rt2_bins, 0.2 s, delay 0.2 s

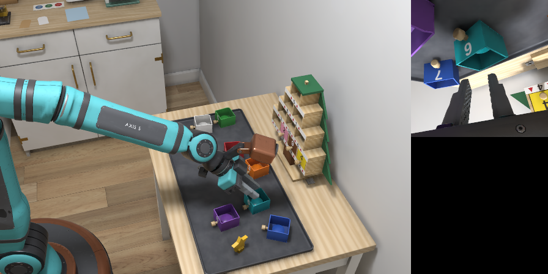R 767 -70 83, 68 -23 -70, 32 95 0, 24. Camera 487 -849 1050, 13 72 -68, 98 -18 -1

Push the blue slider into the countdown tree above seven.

0 128 122 122 129 130 126 199
